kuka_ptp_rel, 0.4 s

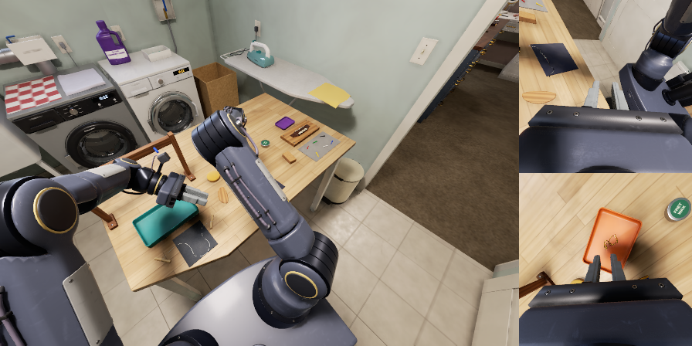R joints -22 60 -62 73 45 45 170, 649 -327 107, 35 -8 -93, -47 -88 -10, 18. L joints -33 52 -24 85 54 89 70, 392 -83 206, -57 -68 -47, -82 44 37, 22. Torso joints 508. Camera 36 -45 717, 51 -37 -78, -58 -82 0

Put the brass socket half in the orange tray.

R: PTP_REL {A1 -6.02, A2 -2.94, A3 -6.34, A4 4.36, A5 1.27, A6 3.39, A7 -1.59}
L: PTP_REL {A1 0.07, A2 0.15, A3 0.01, A4 -0.09, A5 0.02, A6 0.00, A7 -0.05}
